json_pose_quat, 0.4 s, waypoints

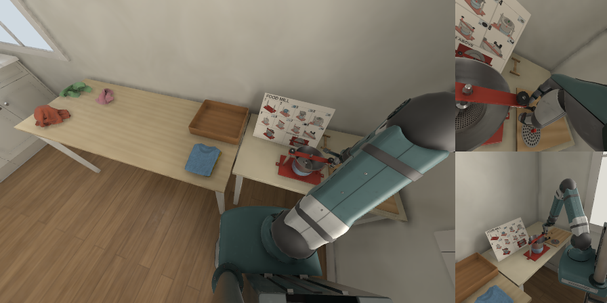R 407 -365 175, 0 0 -100, 67 -74 0, 16, tips 16 26 125, 15 71 126, 7 44 74. Base. Head 2 56. Camera 9 174 864, 55 2 -83, 3 -100 0
{"arm": {"position": [0.407, -0.365, 0.175], "rotation": [0.000, -0.934, -0.357, -0.001], "gripper": 0.016, "thumb": [0.016, 0.026, 0.125], "index": [0.015, 0.071, 0.126], "middle": [0.007, 0.044, 0.074]}, "base": [0.000, 0.000, 0.000], "head": [0.028, 0.983]}

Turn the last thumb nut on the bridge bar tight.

{"arm": {"position": [0.444, -0.368, 0.174], "rotation": [0.002, -0.925, -0.379, 0.000], "index": [0.015, 0.069, 0.125], "middle": [0.007, 0.044, 0.075]}, "base": [0.000, 0.000, -0.001]}
